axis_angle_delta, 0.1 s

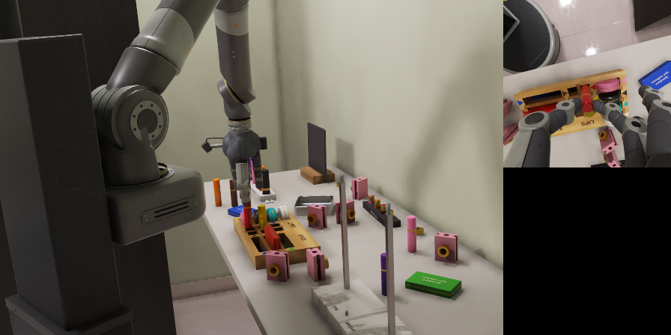R 524 235 134, 3 4 -100, 72 69 5, 15, tips 0 -20 175, 30 95 177, 0 18 177, -30 94 177. Base. Camera -485 -940 593, 64 73 -24, 73 -67 -8

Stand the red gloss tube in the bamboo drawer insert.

position: 0.1 -0.1 -0.3; rotation: -0.46 -0.54 0.71 0.7; gripper: 0.0; thumb: 0.0 0.9 -0.3; index: 0.0 0.0 0.0; middle: 0.0 -1.3 -0.5; ring: 0.0 0.0 0.0
base: 0.0 0.0 0.0
